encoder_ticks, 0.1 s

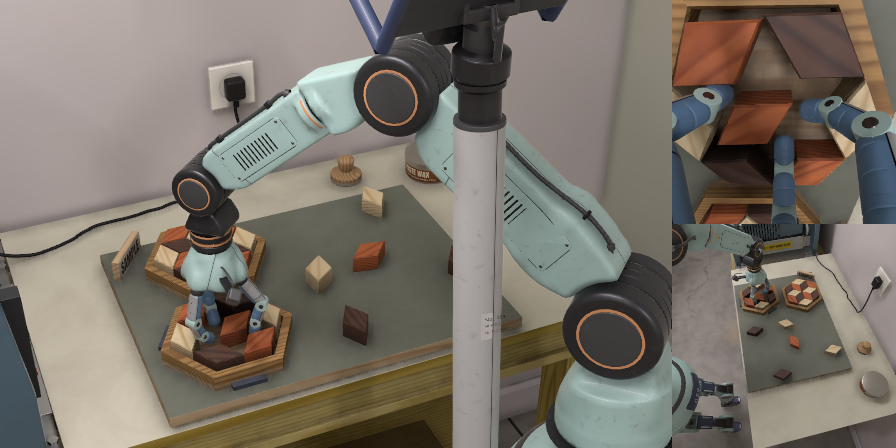R joints -47 41 86 -6 49 -16, 373 420 59, -2 0 -100, 40 92 -1, 49, tips 0 -52 147, 19 11 146, -20 11 146. Torso joints 289. Base. Camera -928 630 1111, 80 -24 -55, -30 -96 -1
1513,2514,3023,1984,2610,1866,49,0,-52,147,19,11,146,-20,11,146,289,0,0,2048

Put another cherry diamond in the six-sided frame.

1511,2509,3034,1984,2604,1869,49,0,-52,147,19,11,146,-20,12,146,289,0,0,2048
